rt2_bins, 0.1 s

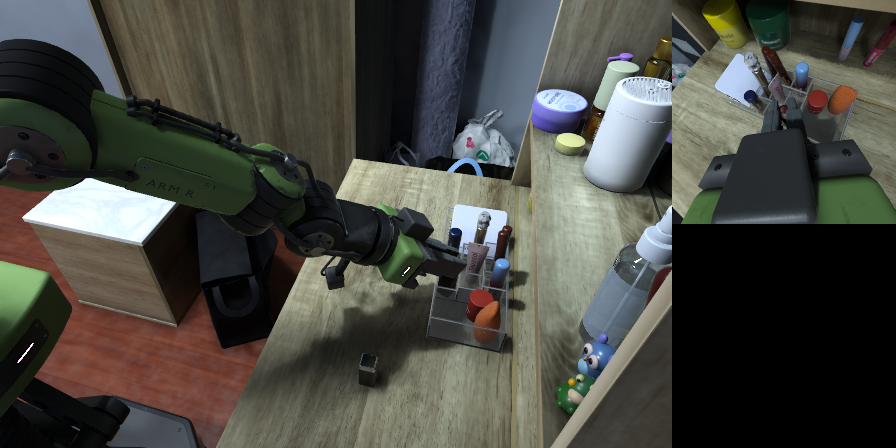R 612 350 65, 69 45 -57, 55 -84 0, 12. Camera 602 -91 516, -24 70 -67, 96 29 -3

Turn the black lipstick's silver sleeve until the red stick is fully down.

0 128 128 128 128 128 107 230
